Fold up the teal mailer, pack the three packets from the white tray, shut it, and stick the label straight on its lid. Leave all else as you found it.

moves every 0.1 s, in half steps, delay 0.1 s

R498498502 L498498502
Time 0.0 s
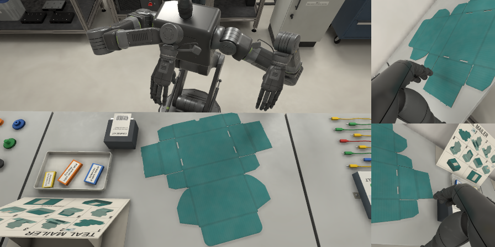C559 R484675389500600500466500406096t515488623i521606624m504606625r487607622l472604602e417645431 L581685392500600500535500594096t515512623i521394624m504394625r487393622l472396602e625700439

R498494502 L498494502
R498484504e503478508 L498484504e498492500
R500470506498500500500e503460516 L500472504498500500500e498480500
R500458506e503444520 L500460506e498468502
R498454506e505444520 L500452506e500458502
R498442502e507436522 L498440502e502444502
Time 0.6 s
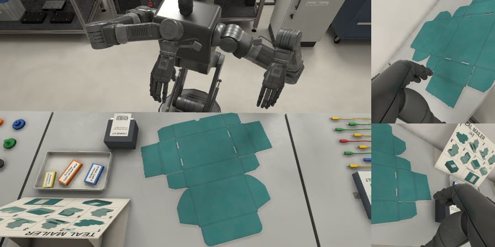C559 R484669390500600499466499406096t515488623i521606624m504606625r487607622l472604602e418636435 L581679393500600500535501594096t515512623i521394624m504394625r487393622l472396602e625693439

R498442502e507436522 L498440502e502442504
R498446502e507438520 L498446502e502448506
R498454502e505446516 L498454502e501456508
R498452500e507446516 L498452500e503454508
R498454500e507450514 L498454500e503454508
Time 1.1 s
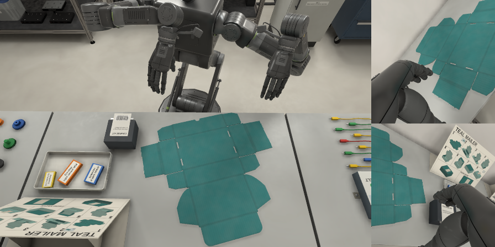C559 R484656390500600500466500406096t515488623i521606624m504606625r487607622l472604602e419621439 L581666393500600500535501594096t515512623i521394624m504394625r487393622l472396602e626680440

R498456500e507452512 L498456500e500458506
R498458502e505452510 L498456500e500458506
R498454500e505448512 L496452500e500454506
R498454500e505448510 L496452500e500452506
R498454500e505448510 L498452500e500454504
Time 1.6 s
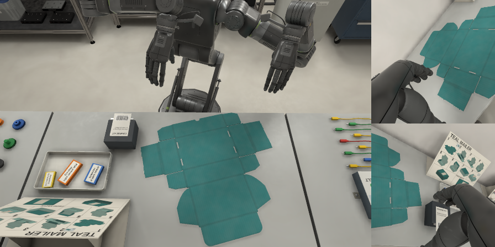C559 R484645390500600500466499406096t515488623i521606624m504606625r487607622l472604602e420608443 L581654393500600500535501594096t515512623i521394624m504394625r487393622l472396602e627667441

R496454500e505452508 L498454500e500456504
R496456500e504454506 L498454502e500458502
R498458500e504454506 L498456502e498458502
R498458500e504454506 L498456500e498460502
R498458500e504454504 L496458500e498460500
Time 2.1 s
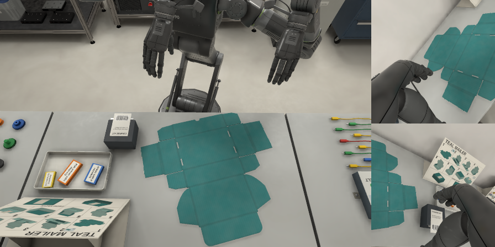C559 R484634390500600500466500406096t515488623i521606624m504606625r487607622l472604602e420597444 L581643393500600500535501594096t515512623i521394624m504394625r487393622l472396602e627656442

R498458500e504454504 L496458500e498462500
R496460500e504456504 L498458500e496462498
R496462500e502458502 L498462500e496466498
R498472502e502462500 L498472500e492478501
R498484502e502474498 L498484502e492490501
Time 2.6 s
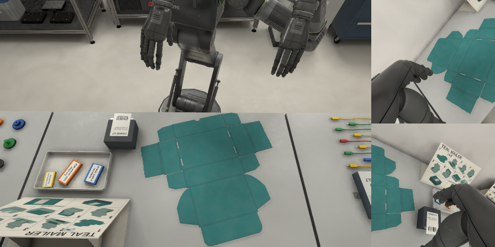C559 R484624389500600500466499406096t515488623i521606624m504606625r487607622l472604602e420586445 L581634392500600499534501594096t515512623i521394624m504394625r487393622l472396602e626648442

L498492502e494496498
R498498502502500500500 Le498500498
R498498502
L498494502500500500500
R498496502 L498496502
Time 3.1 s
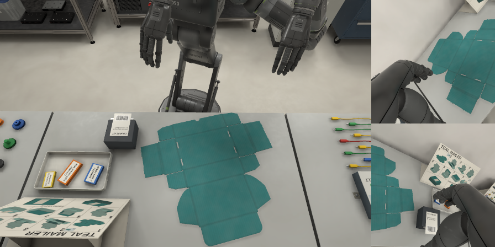C559 R484624389500600500466500406096t515488623i521606624m504606625r487607622l472604602e420585445 L581633392500600500535501594096t515512623i521394624m504394625r487393622l472396602e625647442

B500501501
B503505509
B507514523
B512524540
B515533554
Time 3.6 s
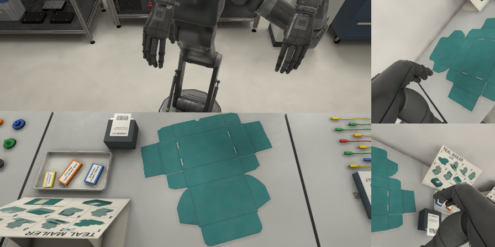C559 R491623386500600500470500405096t515488623i521606624m504606625r487607622l472604602e428585436 L587632394500600499530501595096t515512623i521394624m504394625r487393622l472396602e633647445

B518539564
B519543568
B519543569
B517539563
B514534555
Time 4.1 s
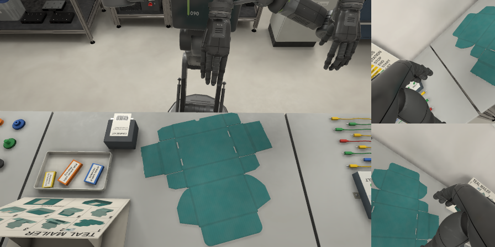C559 R538624369499600501494501400096t515488623i521606624m504606625r487607622l472604602e463585403 L629633399499600500507500600096t515512623i521394624m504394625r487393622l472396602e659647462

L488492507500500498500 B511526543
B507516527
B503506511
hold
hold
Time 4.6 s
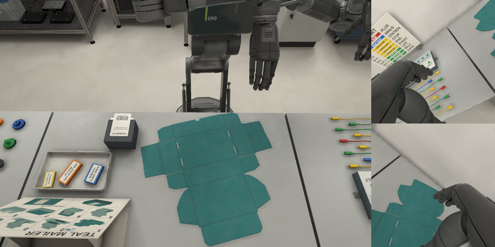C559 R559623367499600500505500400096t515488623i521606624m504606625r487607622l472604602e476585394 L647633408500600500495500600096t515512623i521394624m504394625r487393622l472396602e668646471

hold
hold
hold
hold
hold
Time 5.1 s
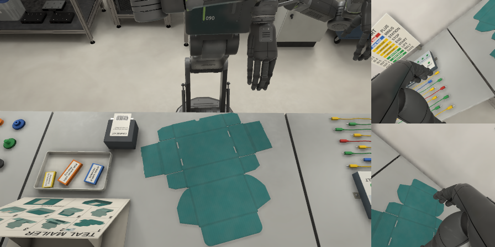C559 R558623367499600500505500400096t515488623i521606624m504606625r487607622l472604602e478585394 L646633407500600500495500600096t515512623i521394624m504394625r487393622l472396602e668647471

hold
Lt501500500i500499500
Lt520488503i501493497m500496500r500499500
Lt550458495i502483492m500486497r499491497l499498499
Lt558429477i504469479m500466488r498484494l495492495
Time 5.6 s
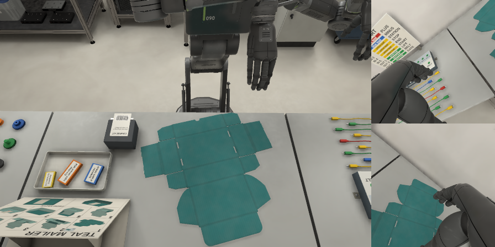C559 R558623367500600500504500400096t515488623i521606624m504606625r487607622l472604602e477585394 L646633407500600500496500600096t528505625i522392623m504391625r487392621l472396602e668647471

Lt532413458i504471478m500467485r496471483l491486489
Lt492424457i503481484m501473483l491486487
Li502491491m501487489r498486489
Lt481481490i501495495m500492492r499491492l497496495
Lt490494498i501497496r499493493l498497496
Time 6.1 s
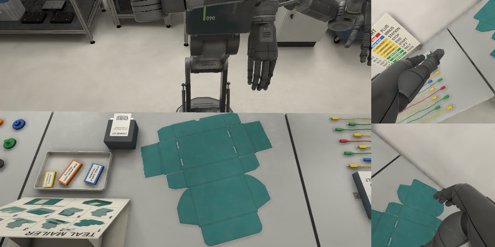C559 R558623367500600500505500400096t515488623i521606624m504606625r487607622l472604602e477585394 L646633407500600500495500600030t562400576i526360602m505349605r483361604l462381590e668647471

Rt501500500i500501500 Lt496498499i500500499
Rt520512503i501507497m500504500r500501500 Lt498499499i500500499r499498497l499497496
Rt550542495i502517492m500514497r499509497l499502499 Li500496495r500498498
Rt558571477i504531479m500534488r498516493l495508495
Rt532587458i504529478m500533485r496529483l491514489 Li501495494
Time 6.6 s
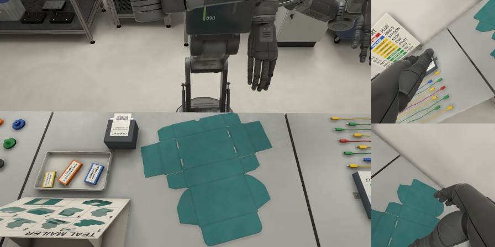C559 R558623367500600500504500400088t553513623i522616619m504617624r487612620l471606602e477585394 L646633407500600500495500600028t555396574i526361602m504347602r483355598l461381590e668647471

Rt492576457i503519484m501527483l491514486 Lr500498498
Ri502509491m501513489r497519485l494509490 Lr500499499
Rt481519490i501505495m500508492r499509491 Li500501500r500499499
Rt490506498i501503496r499505494l498503496
R498502500502500498500t496502499i500500499 L496500498500502500500i500497496
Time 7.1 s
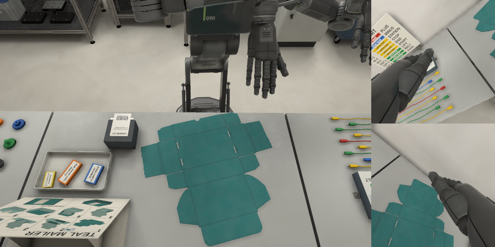C559 R558623367500600500504500400029t559602575i526640601m504652603r483644599l462619591e477585394 L646633407500600500496500600027t555396574i526361602m504347602r483353596l461380589e668647471

R498514494513500489500t498501499i500500499 L483504483500510496500e505486508
R495530486528500476500i500504495 L466512466499520492500e511468515
R490548477545504461500 L446522448497530490500e513458511
R486562469557506448500i501505494 L429538435495538492500
R481570461564510434500 L417556429494542496500
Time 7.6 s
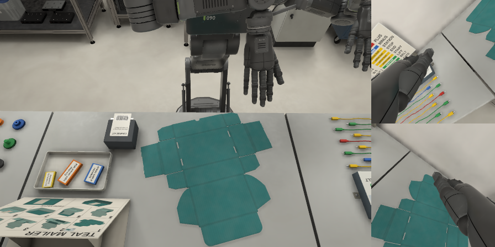C559 R558630365518596522505522403028t555604574i526640601m504653602r482645597l461619590e469599390 L639636400505600499511500599028t555396574i526360601m504347602r483353595l461380589e670639472

R477574459567516425500 L409570430492544501500e505476488
R471572462567522421500 L409578436490542507500e503484486
R465566462565528421500i500499500 L410582442489540511500e494524470
R457556461563536422500 L408584446487538515500e479572453
R453548459559540422500i500503496 L402584447487538517500e464606442
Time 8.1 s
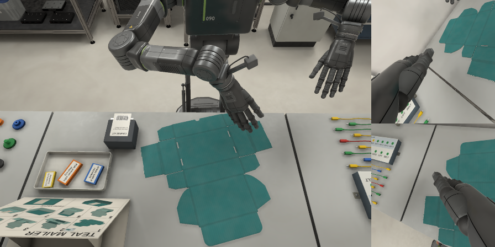C559 R554646357572541555520564426027t556604574i526639602m504653602r482645597l461619590e450634394 L618655383501600492545507589028t555396574i526360601m504347602r483353595l461380589e670639466

R447536456555546422500 L400582449487538515500e452606441
R443528454555550422500l499503497 L396580449485536513500
R439516452555552424500 L394580451485534511500
R438504450555552426500 L397580455487532509500
R440494448555552426500l500502497 L399582459488532507500
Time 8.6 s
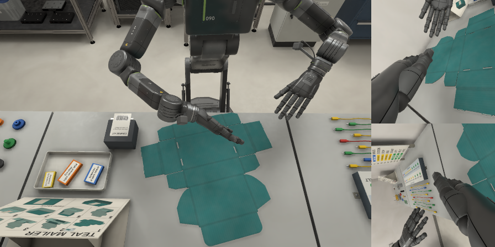C559 R542650343591464521542575448028t556604574i526640601m504653602r482645597l460621587e441662412 L593676370486598484568521570028t556396574i526360601m504347602r483353595l461380589e657663452

R444488448557552426500l500502497 L403588463490530505500
R446484448559550426500 L408596468492528503500
R448484445559546426500 L414602474494526502500
R450490447561544426500 L421610483498524502500
R454498449565542427500 L431612491500522500500
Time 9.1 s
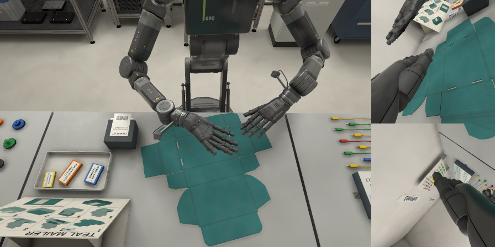C559 R526647326549423458567563461028t556604574i526640601m504653602r482645597l461621587e447679424 L570699361479596483582527550028t556396574i526360601m504347602r483353595l461380589e640677443

R461510453567540429500 L446604502502516500500
R465522456570538433500 L458588507504512500500
R473542464572536439500 L473564510504508500500l499498497
R478558469575534449500e526492474 L482540507502506500500
R483576481579534459500 L492518505
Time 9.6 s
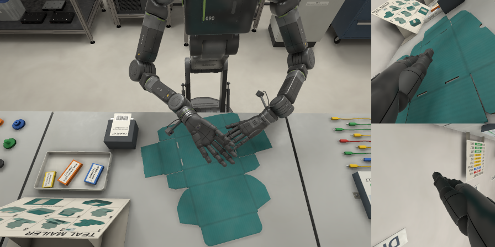C559 R514654313488454412585541467028t556604574i526640601m504653602r482645597l461621587e454681422 L559722362477597489588526541028t556396574i526360601m504347602r483353595l461380589e631682441

R485590493586532466500
R483602509592528474500
R477608522597524479500 L500498502
R466610536601520483500
R457604547601514483500
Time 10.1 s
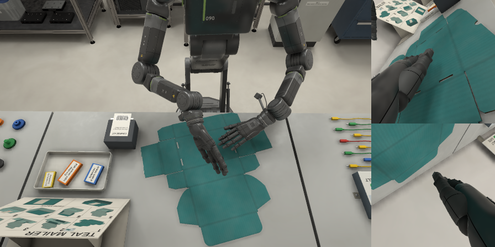C559 R509682313462530413587543477028t556604574i526640601m504653602r482645597l461621587e458675414 L559723362477597489588526540028t556396574i526360601m504347602r483353595l460380589e630683441

R446598558601508479500e502476476
R438590566598504473500e499482482
R435582573592500462500
R431576575585498450500
R434568567568500443500
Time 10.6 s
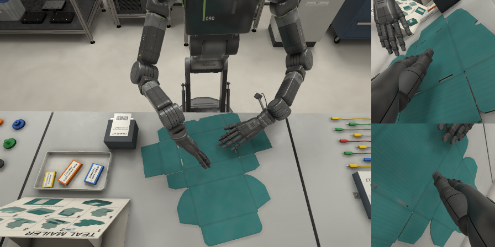C559 R495708331475591467595529507028t556604574i526640601m504653602r482645597l461622587e456672411 L559723362477597489588526540028t556396574i526359601m504347602r483353595l460380589e631683441

R440560558550504446500
R455544543533506458500
R472526528520506471500
R487508513
R496502506
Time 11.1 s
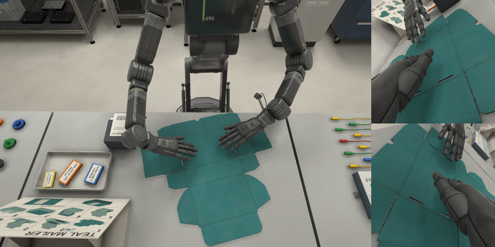C559 R486719343511599500599489508028t556604574i526640601m504653602r482645597l461622587e453672413 L558723362477597489588526540028t556396574i526359601m504347602r483353595l460380589e631683441

R500498502500500500500
hold
Rl499502497
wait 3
R500496504 L500496504
hold
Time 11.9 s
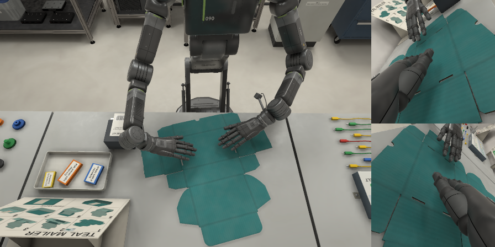C559 R485720343511599501599489508028t556604574i526641601m504653602r482645597l460622587e453672413 L558723362477597489588526540028t556396574i526359601m504347602r483353595l460380588e631683441

hold
hold
R500520504 L502520504502500500500
R500542504500500502500 L502542506
R502550504 L502550506
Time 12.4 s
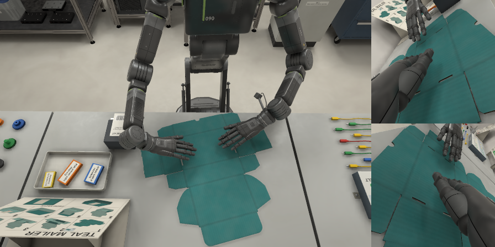C559 R485722344511599501599489508028t556604574i526641601m504653602r482645597l460622587e454673413 L559726362477597490588525540028t556396574i526359600m504347602r483353595l460379588e630684442

R502538502 L500540502
R502530504 L500532502
R502524506 L502526506l500498497
R514520523500506502500i500502497 L515522511500506500500i500499498
R527516544500510504500i501501498 L529516516502510498500i501503503
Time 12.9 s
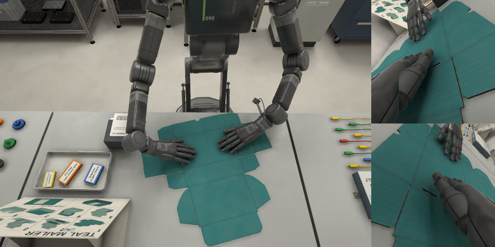C559 R486729344512599500599488508030t556604574i526643598m503655599r482645597l460622587e455674414 L559733363475596488587528540032t556396574i526356596m503344599r483353595l460379588e628685444

R536512560500512506500i502501498m501497504 L542512521502514496500i502501500m501504504r500501501l500498498
R538510564500512506500m502496505 L546510527502514494500i502504503m501504505
R538510564500512506500i503500499m503495506r501499502 L546510527504514494500i502501500m501504505l499498498
R538510564503512508500i503497502m503495506 L546510527504514494500i501504503r500503503l499498497
R536510562503512508500i503500498m503494507 L546510525504516494500i501502500m501505506
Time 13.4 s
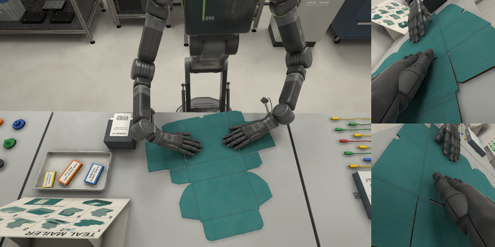C559 R494730357514599498599486496031t556604574i526644597m503656598r482646596l460622587e452686431 L567734367473596491591529530032t556396574i527355595m504344598r482353595l460378586e634683446

R536510564503510508500i503499498m503493508r501500500 L546510525504516494500i501504503m501506507
R536510564503510508500i503500497m503493508 L546510523504514494500i501502500m501507508
R536510562503510508500i502500498 L546510523504514494500i501501499r500503503
R536508562503510508500i501503495m505492509 L546510523502514494500i500503501m501508509r500503504
R532508556502510506500i499501500m505491510r501499501 L542510521502512494500i500502501
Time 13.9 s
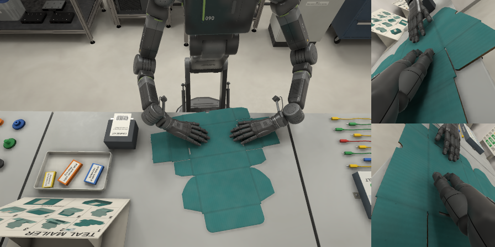C559 R503730370513599497598487484032t556604574i529644594m503656598r482647596l460622587e451692447 L577734373472596494594529519032t556396574i528356593m505344598r482353595l460378587e638681448

R521508539i498500502m505490511 L527508514504508494500i500502502m501509510
Ri498499502r500498502 L515508507m501510511r500504505
Ri499498503m505489512r500497503l500501498 Li499501503
Rm505489512l500502497 L506510502i499501503m500511512
Ri500499502m505488513l500502498 Li499502503r500503504
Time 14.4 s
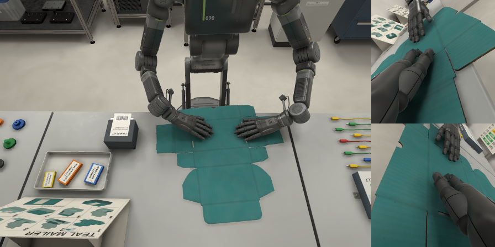C559 R506730376513599497597486480031t556604574i527644595m504656599r483645597l460622587e451694451 L581734375472596495595529515031t556396574i528356594m505344599r482354596l460378587e640680449

R498496504m505488513l499503497 L504496504i499502503m500512512
R498470504m505488513r500498502l500502498e499496490 L500470502i499502503m500512512r500503503
R503450512502504504500m505489511r500499501l500502497e498498502 L490452497503500492500i499502503m500511512r500504504l500499498
R510442527498514498500m503490509r500501499e498506528 L473448486501500490500i500500501m500508508r500500499l500498497
R522442555493528488500m498502498l499500500e503516576 L450446471503498486500i500499500m500497497r500497496l500498498
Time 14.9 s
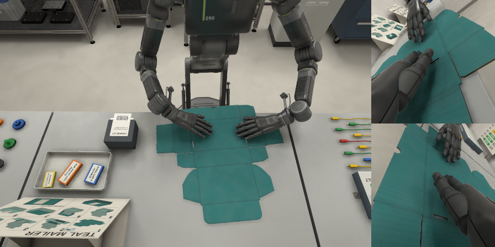C559 R507724377512599497597487478025t556604574i527644597m508644612r483643599l460624584e451694453 L580728374475597496595526515025t556396574i526358598m505355611r483360603l460378587e641678447

R532440582491544479500m496509491l500498502e519520629 L423444457503498482500i500498499m500494494l499497497
R537438596488550475500m496510490l500498502e537514658 L404438446502498478500m500492492l500498498
R534442590488548475500m498506493e549504657 L398438441502498476500m500494494l499498497
R524456564491536481500 L404440442504496476500
R512478531 L416448450503496480500l500500499
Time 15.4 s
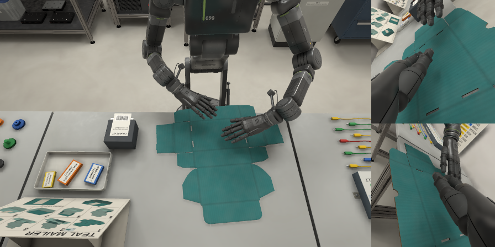C559 R515709396526595482579468448029t556604574i527644597m504653603r483644598l460623585e459696486 L560714362492600499598508517030t556396574i527356597m505347603r483359603l460376584e628674426

L441464464501498486500l501502502
L471484482
hold
hold
hold
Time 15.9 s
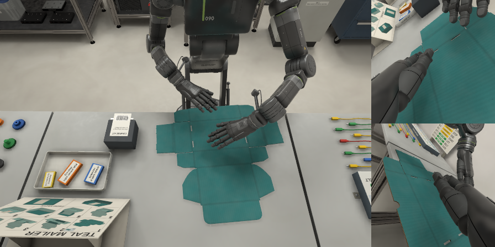C559 R516708398528594479576466445030t556604574i527644597m504653602r483644598l460623585e460696488 L551708356500600500598500519030t556396574i526356597m505346602r483359602l460377585e621671418

hold
hold
L500500498
hold
hold
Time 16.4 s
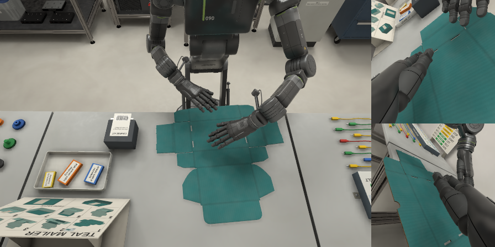C559 R516708398527594479576466445030t556604574i527644597m504653602r483644598l460623585e460696488 L551708356500600500598500519030t556396574i526356597m505346602r483359602l461377585e621671418

hold
Li500499498
Lt510507504i498503503m499508507
Lt523532520i494515514m499541523r501521513l500508507
Lt514562538i491527522m500589510r504571513l505541519
Lt479585545i491528519m502594471r506596479l515574501
Lt442585529i495520511m502561453r506570450l517569471
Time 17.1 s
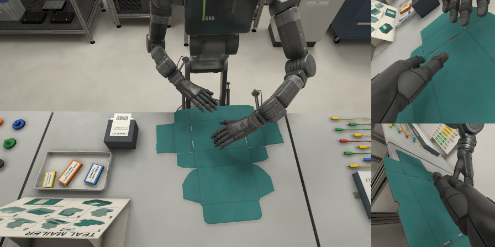C559 R516708398527594479576466445030t556604574i527644597m504653602r483644598l460623585e460696488 L551708356500600500598500518028t576440603i519376615m504418622r486411620l465405602e621671418

Lt447556511i498513506r503528456l505539461
Lt472527499m501504489r501504482l507509472
Lt493510498m500501494r500501494
Lt494503499r500499496l502500495
Ll501500498
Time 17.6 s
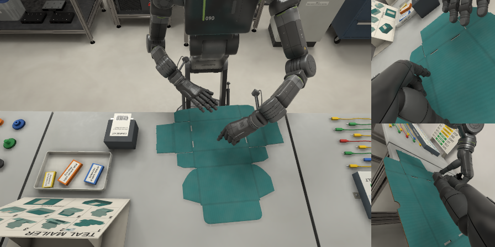C559 R516708398527594479576466445030t556604574i527644597m504653602r483644598l460623585e460696488 L551708356500600500598500519071t520511624i515394623m506457576r490460568l479461561e621671418

Rt511492504i498495505m500493508r500499501 Ll500500499
Rt523467521i494484516m499454524r500481515l501492507 Lt499500500
Rt514438538i491476520m500408508r503429519l506459519
Rt479416545i491470520m502406467r507403485l515425501
Rt441416529i495477512m502443449r507426454l517430468
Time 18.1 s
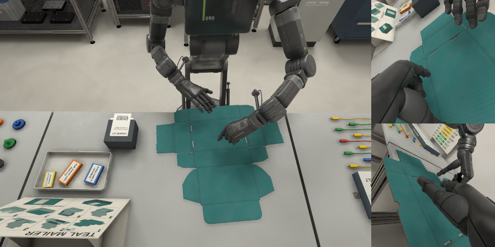C559 R516708398527594479576466445027t576559604i519624615m504578621r484593620l466595602e460696488 L551708356500600500598500519072t515512623i515394624m506457575r490459566l479461560e621671418

Rt446446511i497486506r504469452l505461459
Rt468472498l506492473
Rt489490497r500499493l503500492
Rt496496499i500503499r500500498l502500497
hold
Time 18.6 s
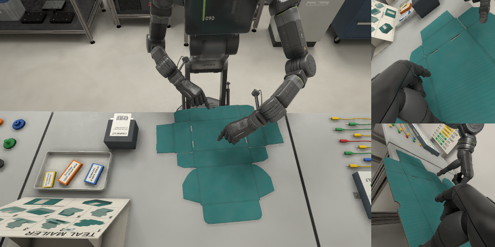C559 R516708398527594479576466445069t517489623i515603625m506543575r490540567l478538561e460696488 L551708356500600500598500519072t515512623i515394624m506457575r490459566l479461560e621671418

Rt499504501i500499500 Lt500499500i500501500
R517514509498510498500t499512501i500492501e510494527 L494502500t500494501i500506502
R541534519496524494500t500515501i500488501e524486562 L488504499t500491501i500510501
R556546528493532490500t500513496i500492499e536480582 L484504499t500492501i500509501
R558544530491532491500t500510491e540478579 L484502499t500494500i500505500
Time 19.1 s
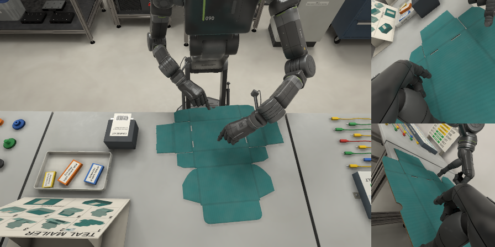C559 R521712400528593475569463438051t515501624i515592627m506543575r490540566l479539560e464694497 L549709356500600500598500518060t515504624i515403626m506457575r490459566l479461560e620671418

R542530521492522495500t500512483i500494490e530484554 L488502501t500493501i500505501m500500499
R521514511496512496500t501509486i501489482e516490527 Lt500499500i500501500
Rt500505492i501489484 L498500498t499500500i500501500
R498500498500500500500t500503497i500497492 Lt500501500
Ri499500500
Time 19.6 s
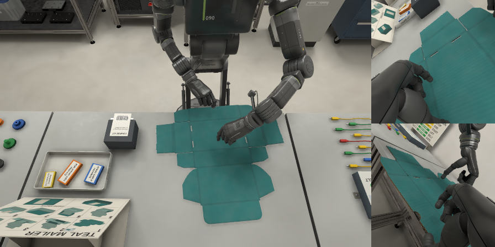C559 R528717404527591468558458431029t516516607i516577608m506543575r490540566l479539560e467692505 L547710356500600500598500518053t515500625i515407626m506457574r490459566l479461560e619671417

R500498500t500508498i501494498m500500498r500500499l500501498
Rt500501500i500497499m500500499r500500499l500501500
R504510498r500500501e494502494 L500516500
R510524493r500500501e481504485 L500542500502500500500
R511534491e472506478 L500554500
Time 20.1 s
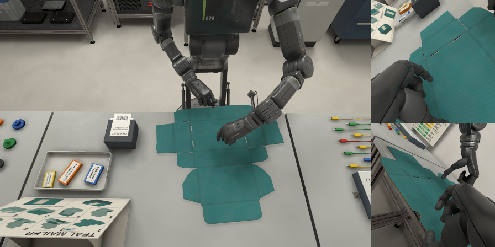C559 R528719403527591468559458431025t516519606i516575607m506543574r490540566l479539560e466692503 L547712356500600500598500519053t515500625i515407626m506457574r490459566l479461560e618672418

R511534491e472506476 L500548500
R509526487e482508475 L500536500
R507514481500500498500e494508474 L500530500
R504504474 L502526502500500498500t500498500i500502500
R502500470 L504526502t500492501i500507501m500500499r500500498l500500499
